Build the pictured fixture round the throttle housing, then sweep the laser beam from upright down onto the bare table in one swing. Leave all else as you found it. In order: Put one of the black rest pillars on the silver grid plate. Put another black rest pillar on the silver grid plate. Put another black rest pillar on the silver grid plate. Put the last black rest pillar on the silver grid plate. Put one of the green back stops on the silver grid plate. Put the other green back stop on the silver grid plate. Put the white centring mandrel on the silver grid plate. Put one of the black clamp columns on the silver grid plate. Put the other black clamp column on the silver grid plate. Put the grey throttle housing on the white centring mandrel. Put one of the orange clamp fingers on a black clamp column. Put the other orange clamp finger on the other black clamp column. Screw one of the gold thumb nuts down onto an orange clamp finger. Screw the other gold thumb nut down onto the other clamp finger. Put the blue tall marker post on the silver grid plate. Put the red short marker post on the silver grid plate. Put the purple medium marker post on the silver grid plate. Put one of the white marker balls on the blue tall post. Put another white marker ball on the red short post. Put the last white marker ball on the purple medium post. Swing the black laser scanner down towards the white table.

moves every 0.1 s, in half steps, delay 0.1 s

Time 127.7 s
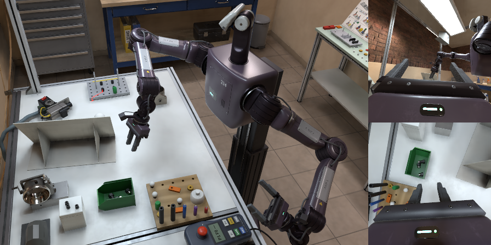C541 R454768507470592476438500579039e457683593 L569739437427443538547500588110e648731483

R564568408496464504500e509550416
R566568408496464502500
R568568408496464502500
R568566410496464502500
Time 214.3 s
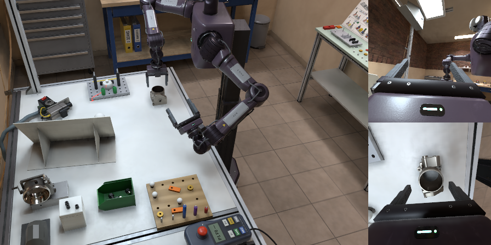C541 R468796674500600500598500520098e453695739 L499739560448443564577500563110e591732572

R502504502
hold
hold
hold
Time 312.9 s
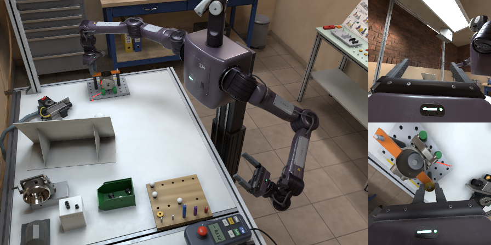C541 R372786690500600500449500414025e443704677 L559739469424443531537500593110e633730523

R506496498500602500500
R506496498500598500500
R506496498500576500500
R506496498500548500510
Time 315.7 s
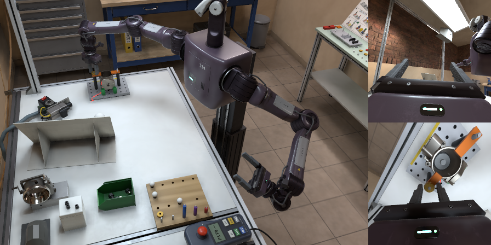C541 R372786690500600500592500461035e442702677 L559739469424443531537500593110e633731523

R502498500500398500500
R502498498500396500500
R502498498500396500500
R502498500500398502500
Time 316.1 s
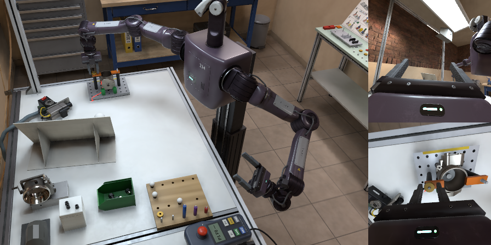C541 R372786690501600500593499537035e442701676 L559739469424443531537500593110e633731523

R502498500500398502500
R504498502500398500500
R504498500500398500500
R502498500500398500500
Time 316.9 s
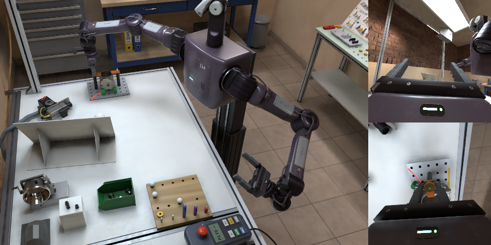C541 R372786690500600501464500593035e443700677 L559739469424443531537500593110e633731523

R502498500500426500500
R502498500498452500500
R502498500500476500500
hold
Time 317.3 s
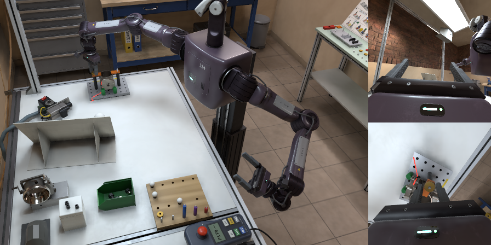C541 R372786690500600500424500565035e443699677 L559739469424443531537500593110e633731523

hold
R504498500500500500483
hold
hold
hold
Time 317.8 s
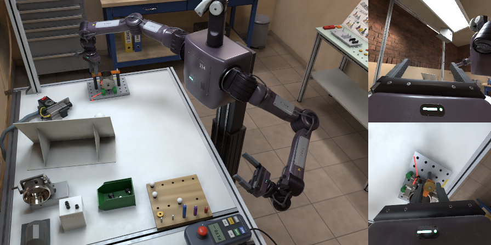C541 R372786690500600500423500564026e443699677 L559739469424443531537500593110e633731523

hold
hold
hold
R504498500500500500504
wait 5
R504498500500516500500
R504498500500538500500
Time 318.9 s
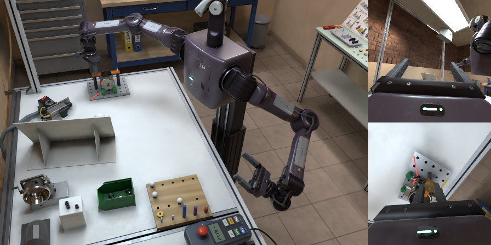C541 R372786690500600500424500565025e443699677 L559739469424443531537500593110e633731523

R504498500500566500500
R502498500500590500500
R502498500500600500500
R502498500500602502500
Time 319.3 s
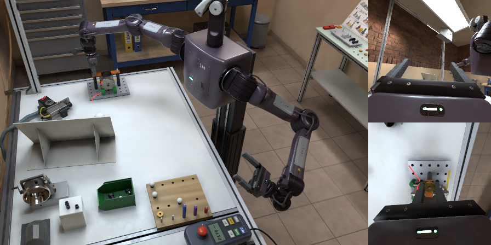C541 R372786690500600500479500598025e442700676 L559739469424443531537500593110e633731523

R502498500500602502500
R502498500500602500500e498500496
R502498500500602500500
R502498500500602500500
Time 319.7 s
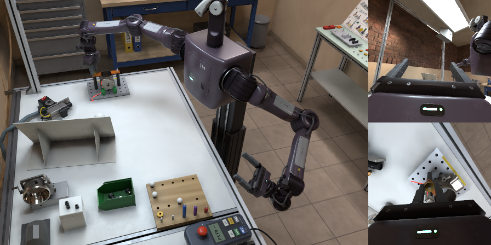C541 R372786690500600500554500584025e443701677 L559739469424443531537500593110e633731523

R504498500500602500500
R504498502500602500500
R504498502500602500500
R504498500500602500500
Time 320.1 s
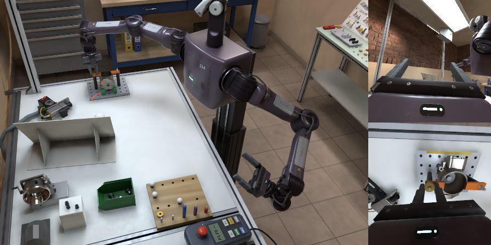C541 R372786690500600500597500523025e443702677 L559739469424443531537500593110e633731523

R504498500500602500500
R504498500500604500500
R504498500500604500500
R504498500500602498500e493498492
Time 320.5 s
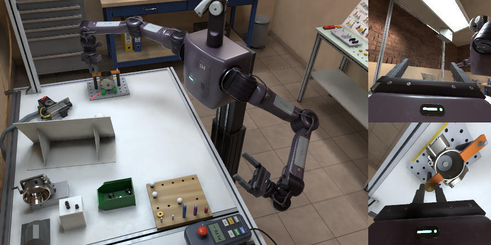C541 R372786690500600500585500447025e443703677 L559739469424443531537500593110e633731523

R504498500500602498500
R504496500500602500500
R504496500500602500500
R504496500500602500500
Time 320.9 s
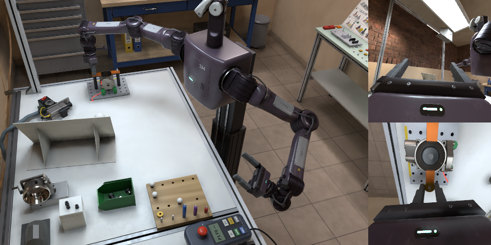C541 R372787690500600500533500406025e443703677 L559739469423443531537500593110e633731523

R504496500500602500500
R504496500500602500500
R504496500500604500500
R504496500500604500500
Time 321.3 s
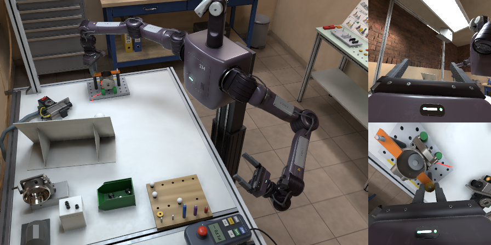C541 R372786690500600500449500414026e443704677 L559739469424443531537500593110e633731523

R504498500500604500500
R504498500500598500500
R502498502500576500500
R504498502500550500500
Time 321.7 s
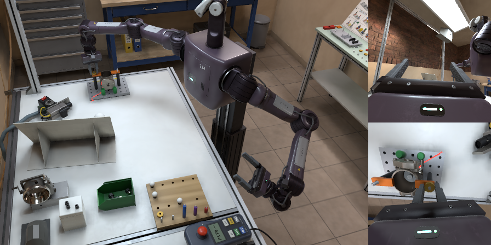C541 R372786690500600500406500466026e442705676 L559739469424443531537500593110e633731523

R504500500502524500500
hold
hold
R504498500500500500500
hold
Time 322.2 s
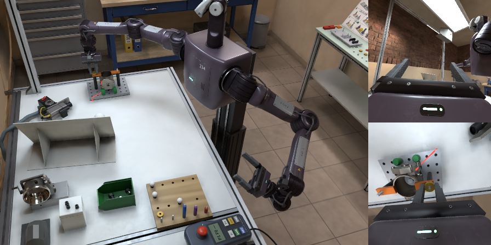C541 R372786690500600500403500477025e443705677 L559739469424443531537500593110e633731523

hold
R504498500500500500510
hold
hold
hold
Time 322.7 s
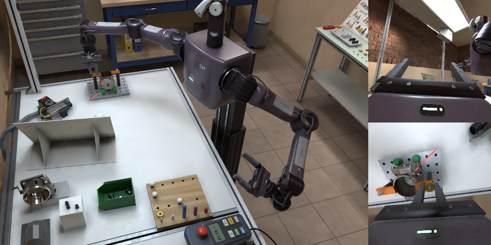C541 R372786690500600500403500477027e443705677 L559739469424443531537500593110e633731523

R502498498500498500500
R502498498500484500500
R502498498500464500500
R502498500498434500500e498490498
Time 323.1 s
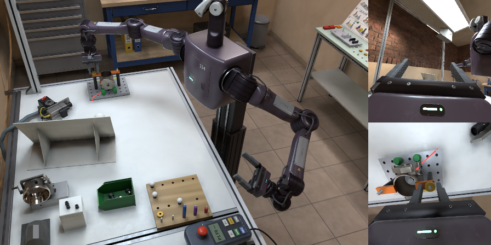C541 R372786690500600500405500468035e443705677 L559739469424443531537500593110e633731523

R502498500498408500500 Le500496496
R504496500500394502500e500496502
R504498498500394502500 Le500492496
R506502504500390500500e498504498
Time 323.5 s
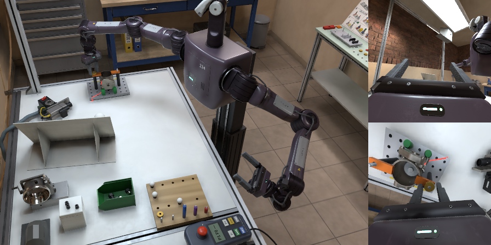C541 R372786690500600499437499422035e443703677 L559738469424443531537500593110e633730522

R502498502500396500500
R500496498500422500500
R502498498500450500500
R502498498500476500500
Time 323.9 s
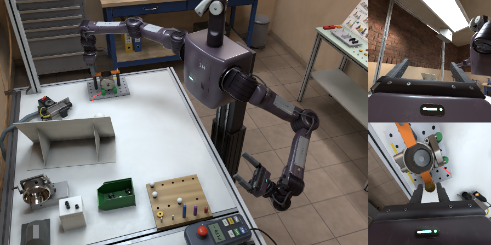C541 R372787690500600500510500401035e442704676 L559739469424443531537500593110e633731523

R504498500
hold
R504498500500502500483
R502498500
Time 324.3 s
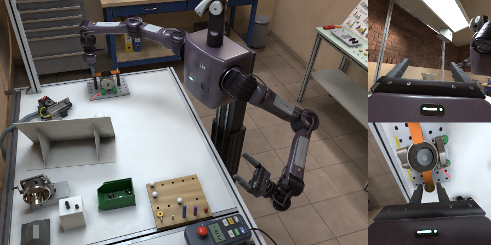C541 R372786690500600500517500401035e442704676 L559739469424443531537500593110e633730523

hold
hold
hold
hold
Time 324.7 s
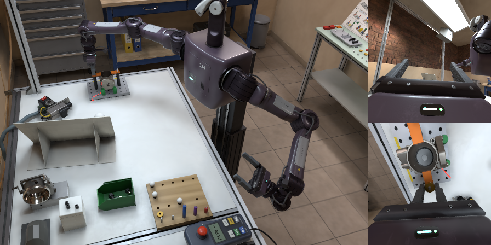C541 R372787690501600500516499401025e442704676 L559739469424443531537500593110e633730523

hold
hold
R502498500500516502504
R502498500500536502500
R504498500500562500500
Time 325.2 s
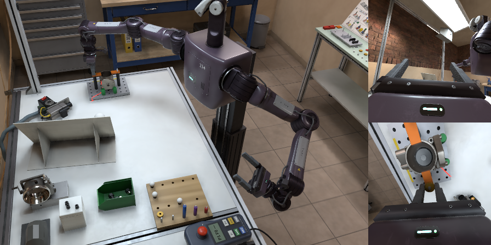C541 R372787690500600500504500400026e443704677 L559739469424443531537500593110e633730523

R504498500500586500500
R502498500500596500500
R504498500500596500500
R504498500500596500500
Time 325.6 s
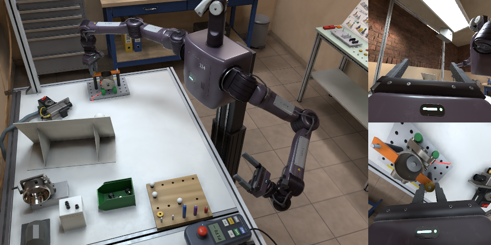C541 R372787690500600500440500420026e443705677 L559739469424443531537500593110e633730523

R504498500500590500500
R504498502500562500500
R504498502500532500500
R504498500500516500500e498494500
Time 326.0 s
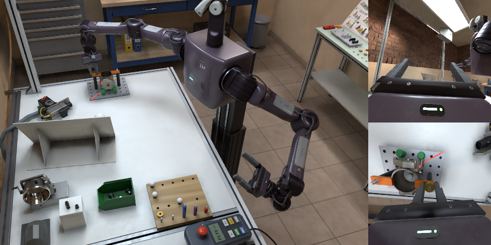C541 R372787690500600500411500455026e443705677 L559739469424443531537500593110e633730523

R504498500500512500500
R504498500500512500500
R504498500500512500500
R504498500500508500500
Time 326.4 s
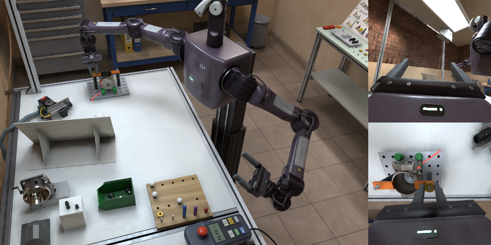C541 R372787690500600500407500464026e443705677 L559739469424443531537500593110e633731523

hold
hold
R504498502500500500510
hold
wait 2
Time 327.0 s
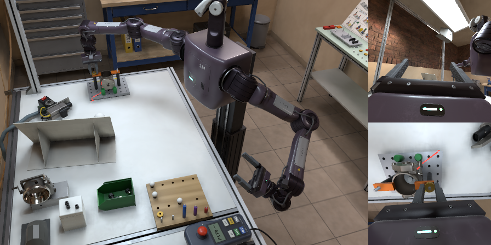C541 R372787690500600499406500466026e443705677 L559739469424443531537500593110e633731523

hold
hold
R500498498500492500500
R500498498500476500500
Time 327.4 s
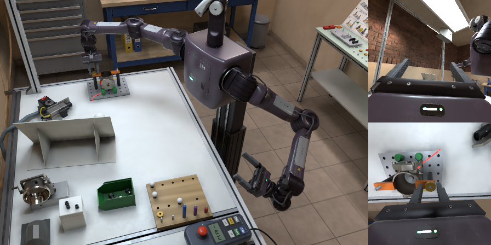C541 R372787690500600500407500464035e442705676 L559739469424443531537500593110e633731523

R502498498500450500500
R504498498500418500500
R504498500500400502500
R502498500500394502500
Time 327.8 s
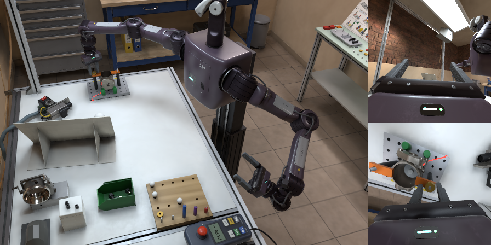C541 R372787690500600500432500426035e442704676 L559739469424443531537500593110e633731523

R504498500500394500500
R502498498500394500500
R502498498500410500500
R502498500500436500500
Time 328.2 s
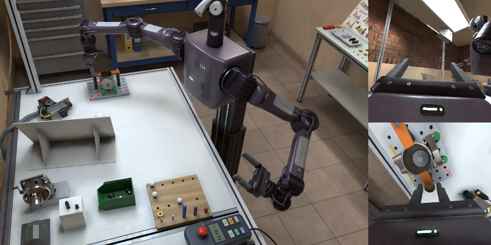C541 R372787690500600500505500400035e443704677 L559739469424443531537500593110e633731523

R502496500500464500500
hold
R504498500
R504498500500500500500
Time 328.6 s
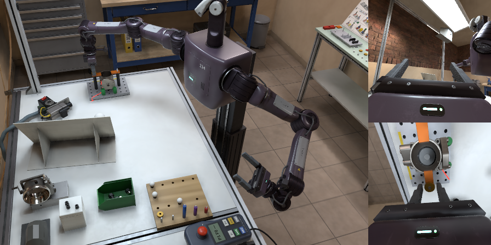C541 R372786690500600500527500404035e442704676 L559739469424443531537500593110e633731523

R502498500500500500483
hold
hold
hold
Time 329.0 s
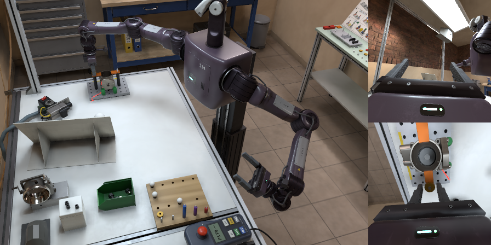C541 R372786690501600500527499404033e442704676 L559739469424443531537500593110e633731523

R504498500
hold
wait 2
R504498500500516500500
R504498500500536500500
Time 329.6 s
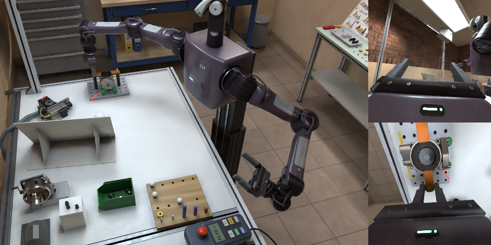C541 R372786690500600500526499403025e442704676 L559739469424443531537500593110e633731523

R502498500500566500504
R502498500500590500500
R502498500502576500500e502494502
R502498500502550500500
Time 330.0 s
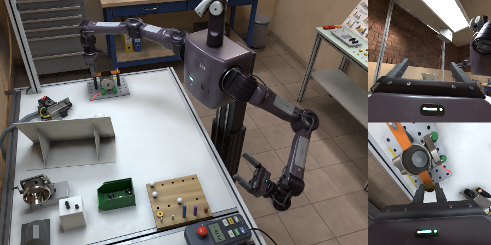C541 R372786690500600499482500402026e442704676 L559739469424443531537500593110e633731523

R504498500500538502500
R504498500500538500500
R504498500500536500500
R502498500500540500500
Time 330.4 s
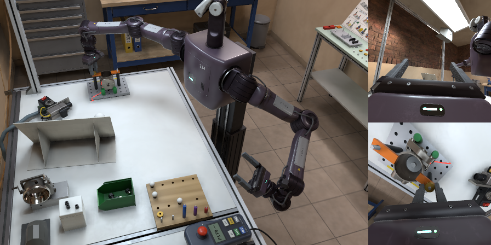C541 R372786690500600500451500413026e443704677 L559739469424443531537500593110e633732523

R502498500500566500500
R504498500500588500500
R504498500500576500500
R504498502500550500500
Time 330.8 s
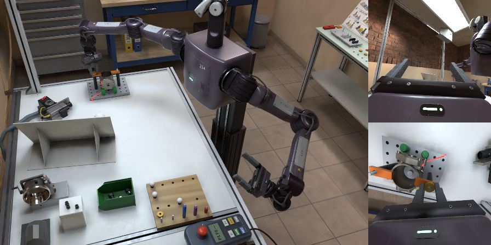C541 R372786690500600500413500451026e443705677 L559739469424443531537500593110e633731523

R504498502500524500500
R504498500500508500500
hold
hold
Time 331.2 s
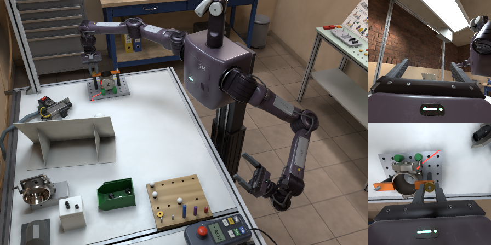C541 R372786690500600500406500466025e443705677 L559739469424443531537500593110e633731523

R504498500500508500490
R504498500500516500500
R504498500502520500500
R504498500502518500500
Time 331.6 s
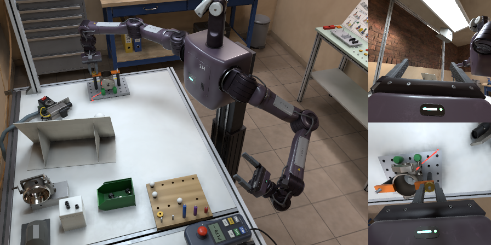C541 R372786690500600499404500472025e443705677 L559739469424443531537500593110e633731523

R504498500500512500500
hold
hold
hold
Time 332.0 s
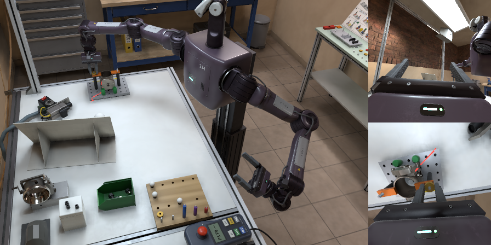C541 R372786690500600500402500480025e443705677 L559739469424443531537500593110e633731523

hold
R504498500500500500512
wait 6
R502498500
hold
hold
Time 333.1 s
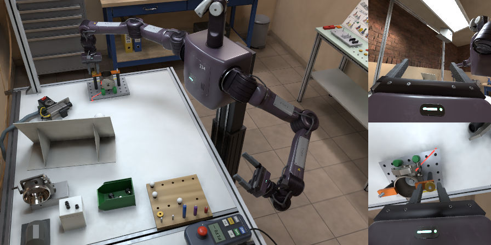C541 R372787690500600500402500481037e443705677 L559739469424443531537500593110e633731523

hold
hold
hold
R502498498
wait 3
R502476498e502482504
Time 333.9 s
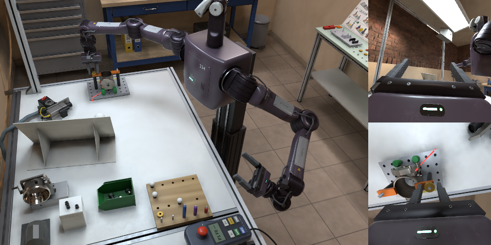C541 R372787690500600500402500480037e442705676 L559739469424443531537500593110e633731523

R502456492500498502500e509466515 Le500494496
R500456464500486508500e526472532
R500466430501472516500
R498472400501462520500
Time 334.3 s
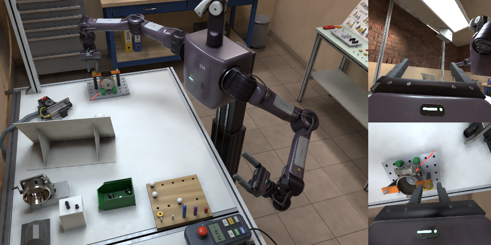C541 R372779684496600500404496473037e448700683 L559739469424443531537500593110e633731523

R498472378499454522500
R504474366499446520500
R515474363499444516500
R524474365497444512500
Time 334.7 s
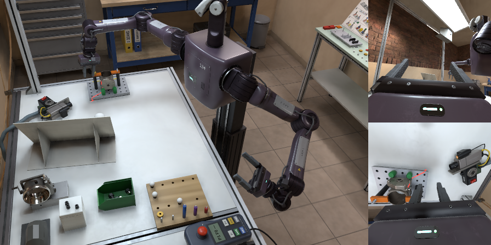C541 R372774658481598496422482441037e453700687 L559739469424443531537500593110e633731523

R534474368495444510500
R544474371495442510500
R550474373497442510500
R556472375495440510500
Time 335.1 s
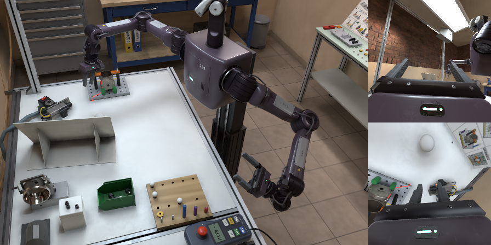C541 R380768628478596485455476414037e451699686 L559739469424443531537500593110e633731523

R562474378496440508500
R569474382496440508500e479490481
R577474389495438510500e481488481 Le500500500
R584474399493438510500e485492483
